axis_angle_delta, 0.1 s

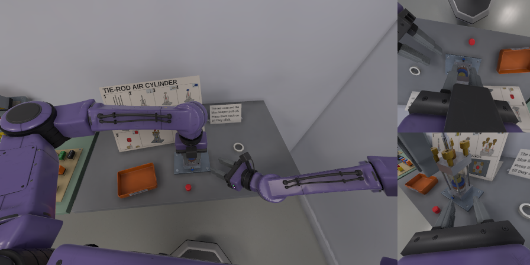R 431 -35 98, 51 74 -45, 83 -56 1, 44. L 418 61 163, 0 0 -100, -15 99 0, 30. Base. Head 6 51. Camera 125 8 682, 62 6 -78, 10 -99 0

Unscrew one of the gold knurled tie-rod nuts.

right position: 0.0 0.0 0.0
left position: 1.5 -0.6 3.3; rotation: 0.00 0.00 -1.00 28.5
base: 0.0 0.0 0.0
